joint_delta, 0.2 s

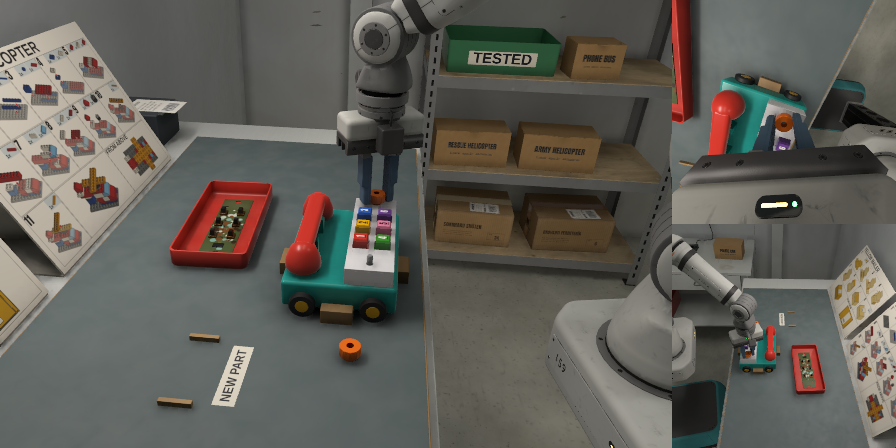R joints 32 8 118 0 54 45, 411 -218 98, 0 0 -100, -97 -22 0, 24. Torso joints 391. Camera 547 510 464, -9 -86 -49, -100 10 2

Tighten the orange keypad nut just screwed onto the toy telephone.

R500502498501504804492
